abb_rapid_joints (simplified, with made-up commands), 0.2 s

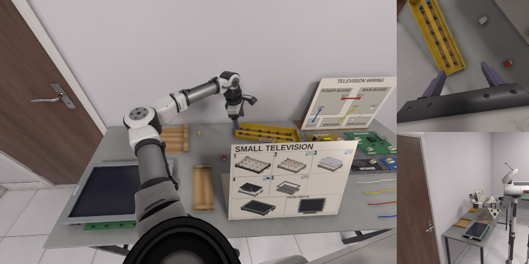R joints -14 93 86 86 -105 -75 58, 722 -355 152, -10 -36 -93, -79 60 -15, 80. Torso joints 634. Base. Camera 248 -20 627, 68 -18 -72, -25 -97 0
MoveAbsJ [-14.4,92.7,86.4,85.8,-104.7,-75.4,58.3], v10, fine, tool0;
g_MoveTo 80.4;
Set_torso [634.1];
Set_base [0.0,0.0,0.0];

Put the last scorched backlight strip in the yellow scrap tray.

MoveAbsJ [-15.0,92.6,86.1,86.4,-105.0,-75.9,58.3], v30, fine, tool0;
Set_base [0.1,0.0,0.0];
